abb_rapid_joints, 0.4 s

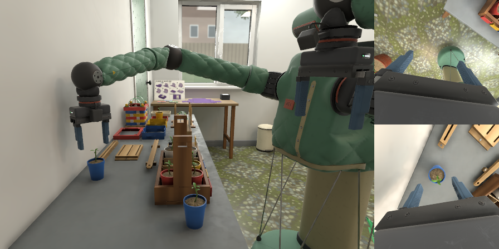R joints 107 19 -112 74 -70 79 -70, 930 -25 125, 0 0 -100, -86 -50 0, 72. L joints 110 82 -82 135 -68 107 -123, 472 398 270, 0 0 -100, 0 -100 0, 110. Torso joints 531. Base. Camera 850 718 351, -29 -93 -23, -95 30 1
T_ROB_R: MoveAbsJ [107.0,18.7,-112.2,73.5,-69.8,78.9,-70.5], vmax, fine, tool0;
T_ROB_R: g_MoveTo 72.3;
T_ROB_L: MoveAbsJ [110.1,81.9,-82.2,135.3,-68.1,106.9,-123.1], vmax, fine, tool0;
T_ROB_L: g_MoveTo 110.0;
Set_torso [531.0];
Set_base [0.0,0.0,0.0];

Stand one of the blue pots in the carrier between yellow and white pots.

T_ROB_R: MoveAbsJ [106.3,18.5,-113.6,73.9,-70.0,77.0,-70.3], vmax, fine, tool0;
T_ROB_L: MoveAbsJ [110.1,81.8,-82.2,135.2,-68.1,107.0,-123.1], vmax, fine, tool0;
